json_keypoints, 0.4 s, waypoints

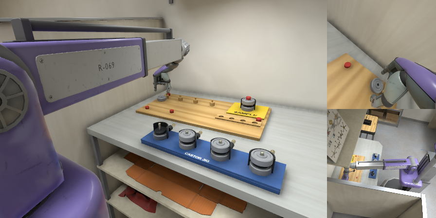R 789 268 77, 0 -1 -100, 0 100 -1, 37, tips 15 9 122, 15 86 123, 6 36 87, -8 31 78, -18 32 70. Base. Camera 28 -292 365, 75 54 -39, 57 -82 -7
{"arm": {"points": [789.7, 269.2, 196.7, 789.4, 239.7, 76.9, 789.4, 296.8, 76.5], "thumb": [14.8, 8.9, 122.2], "index": [15.1, 86.0, 122.7], "middle": [6.1, 35.9, 86.8], "ring": [-8.3, 31.3, 78.1], "little": [-18.4, 32.4, 70.3]}, "base": [0.0, 0.0, 0.000]}

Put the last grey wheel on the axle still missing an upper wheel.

{"arm": {"points": [806.3, 285.4, 192.1, 805.8, 256.0, 72.2, 807.0, 313.6, 71.9], "thumb": [14.8, 8.8, 122.2], "index": [15.1, 86.5, 122.9], "middle": [6.0, 36.1, 86.2], "ring": [-8.3, 31.8, 77.0], "little": [-18.2, 32.2, 70.2]}, "base": [-0.1, 0.1, 0.000]}
